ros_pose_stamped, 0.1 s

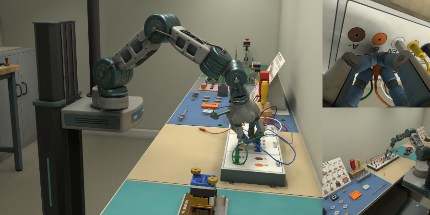R 623 -160 77, 20 37 -91, 36 83 41, 11, tips 0 -9 160, 11 0 160, 0 21 157, -21 0 158. Base. Camera 618 -1551 525, -21 95 -24, 98 22 1
pose: {position: {x: 0.6226, y: -0.1600, z: 0.0768}, orientation: {x: 0.203, y: 0.956, z: 0.204, w: 0.061}}
gripper: {position: 0.0111}
thumb: {thumb_x: 0.0000, thumb_y: -0.0089, thumb_z: 0.1599}
index: {index_x: 0.0114, index_y: 0.0000, index_z: 0.1600}
middle: {middle_x: 0.0000, middle_y: 0.0212, middle_z: 0.1574}
ring: {ring_x: -0.0213, ring_y: 0.0000, ring_z: 0.1578}
base: {forward: 0.0000, left: 0.0000, turn_left: 0.000}

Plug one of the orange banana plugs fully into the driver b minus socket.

pose: {position: {x: 0.6236, y: -0.1598, z: 0.0766}, orientation: {x: 0.203, y: 0.956, z: 0.204, w: 0.060}}
gripper: {position: 0.0000}
thumb: {thumb_x: 0.0000, thumb_y: 0.0001, thumb_z: 0.1549}
index: {index_x: -0.0026, index_y: 0.0000, index_z: 0.1530}
middle: {middle_x: 0.0000, middle_y: 0.0112, middle_z: 0.1544}
ring: {ring_x: -0.0103, ring_y: 0.0000, ring_z: 0.1538}
